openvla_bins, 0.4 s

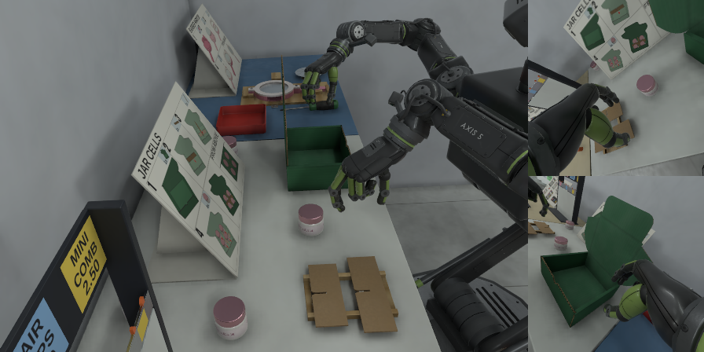R 160 -217 1179, -7 98 20, -84 5 -54, 49, tips 15 16 124, 24 78 125, 6 80 125, -10 40 66, -21 39 59. L 188 48 807, 7 87 49, 99 -10 4, 65, tips 15 -7 124, 24 -86 125, 6 -87 125, -10 -40 66, -21 -39 59. Base. Camera 1453, -7 -83 -56

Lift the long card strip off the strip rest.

123 143 108 88 87 125 131 128 128 128 128 128 128 128 127 128 128 128 128 128 128 129 131 196 100 122 142 135 174 128 128 128 128 128 128 128 128 128 128 128 128 128 128 128 128 128 128
